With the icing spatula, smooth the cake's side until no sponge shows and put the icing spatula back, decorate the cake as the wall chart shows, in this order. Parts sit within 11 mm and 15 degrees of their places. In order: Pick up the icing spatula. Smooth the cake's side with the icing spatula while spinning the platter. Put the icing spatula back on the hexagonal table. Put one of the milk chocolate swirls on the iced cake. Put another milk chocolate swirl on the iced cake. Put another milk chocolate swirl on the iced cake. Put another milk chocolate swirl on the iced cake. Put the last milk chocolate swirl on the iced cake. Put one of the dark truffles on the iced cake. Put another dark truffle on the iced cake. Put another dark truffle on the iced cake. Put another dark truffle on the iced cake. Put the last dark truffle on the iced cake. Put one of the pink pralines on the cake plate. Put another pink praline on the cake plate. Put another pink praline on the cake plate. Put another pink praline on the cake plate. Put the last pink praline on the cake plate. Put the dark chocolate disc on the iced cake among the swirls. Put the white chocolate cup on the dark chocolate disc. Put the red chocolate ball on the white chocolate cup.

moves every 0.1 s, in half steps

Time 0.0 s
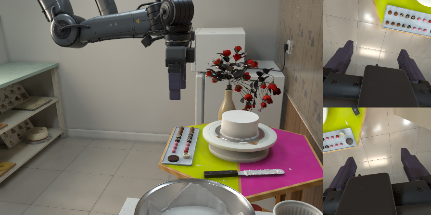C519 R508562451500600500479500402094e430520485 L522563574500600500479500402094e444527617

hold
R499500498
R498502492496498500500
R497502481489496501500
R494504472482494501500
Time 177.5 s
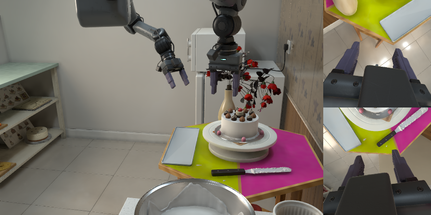C519 R548574486500600500589500454060e504482432 L519596593535578449417500444071e458530696

done
